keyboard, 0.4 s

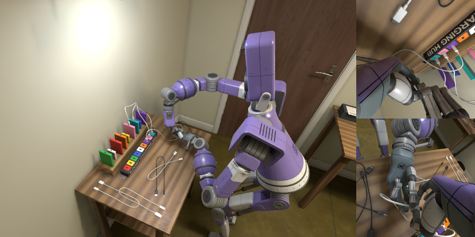R 25 928 959, -6 95 31, 17 32 -93, 0, tips 16 35 106, 22 55 108, 6 45 63, -10 43 56. L 44 921 959, -66 -39 64, 17 -91 -39, 1, tips 15 -39 124, 24 -56 125, 6 -55 125, -10 -40 59. Base. Camera 1049, 5 66 75, 100 -8 0

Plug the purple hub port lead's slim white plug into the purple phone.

R> z4 thumb -2 -10 4 index -2 10 4 L> x1 ring 0 -2 -2
